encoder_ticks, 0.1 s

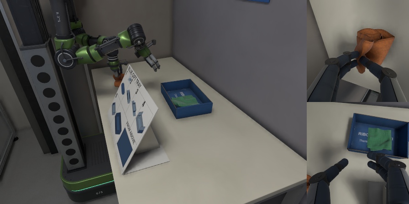R joints 15 -12 123 44 -99 66, 462 -224 201, 50 0 -87, 16 -98 9, 42, tips 0 -30 145, 12 29 147, -12 29 146. L joints -56 -9 105 3 -95 122, 295 23 90, 25 55 -80, -33 -72 -60, 0, tips 0 11 144, 12 -5 147, -12 -5 147. Torso joints 748. Base. Camera 156 -1223 625, 24 81 -53, 95 -30 -4
2214,1908,3449,2547,925,2801,42,0,-30,145,12,29,147,-12,29,146,1412,1949,3238,2077,971,3433,0,0,11,144,12,-5,147,-12,-5,147,748,0,0,2048

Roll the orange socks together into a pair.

2214,1908,3449,2547,925,2801,43,0,-31,146,12,29,147,-12,30,147,1374,1967,3199,2058,986,3440,0,0,-2,138,12,7,141,-12,7,141,748,0,0,2048
